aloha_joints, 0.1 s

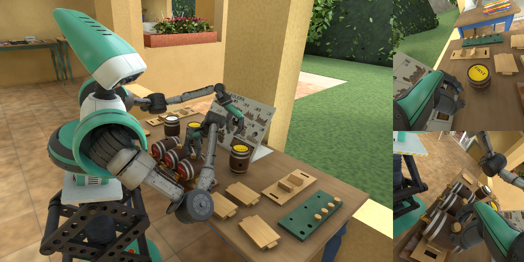R joints 53 25 -42 113 82 -95 -40, 384 3 144, 1 1 -100, -32 95 1, 35, tips 15 21 124, 24 72 125, 6 72 125, -10 40 66, -22 39 59. L joints 74 29 -46 73 75 -79 -2, 623 110 162, -23 -15 -96, -79 61 9, 16, tips 15 -31 124, 24 -62 125, 6 -62 125, -10 -40 66, -21 -39 60. Torso joints 205. Base. Camera 60 -865 712, 32 84 -44, 94 -35 2
[1.287, 0.512, -0.806, 1.272, 1.303, -1.377, -0.034, 0.16, 0.015, -0.031, 0.124, 0.024, -0.062, 0.125, 0.006, -0.062, 0.125, -0.010, -0.040, 0.066, -0.021, -0.039, 0.060, 0.933, 0.434, -0.736, 1.972, 1.432, -1.661, -0.705, 0.37, 0.015, 0.021, 0.124, 0.024, 0.072, 0.125, 0.006, 0.072, 0.125, -0.010, 0.040, 0.066, -0.022, 0.039, 0.059, 0.205, 0.000, 0.000, 0.000]

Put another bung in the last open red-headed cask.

[1.287, 0.512, -0.806, 1.272, 1.303, -1.377, -0.034, 0.16, 0.015, -0.031, 0.124, 0.023, -0.062, 0.125, 0.006, -0.063, 0.125, -0.010, -0.040, 0.066, -0.021, -0.039, 0.060, 0.939, 0.432, -0.733, 1.974, 1.437, -1.666, -0.699, 0.36, 0.015, 0.021, 0.124, 0.024, 0.072, 0.125, 0.006, 0.071, 0.125, -0.010, 0.040, 0.065, -0.021, 0.039, 0.059, 0.205, 0.000, 0.000, 0.000]
